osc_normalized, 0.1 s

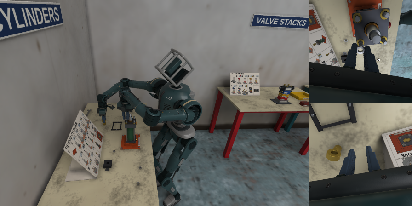R 516 -288 111, 0 0 -100, 37 93 0, 25. L 406 -44 256, 0 1 -100, -74 67 1, 16. Base. Camera 746 963 967, -43 -76 -48, -88 47 5

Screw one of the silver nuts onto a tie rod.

[0.000, 0.000, 0.000, 0.000, 0.000, 0.000, 0.55, -0.005, 0.003, -0.013, 0.000, 0.000, 0.000, 0.75, 0.000, 0.000, 0.000]
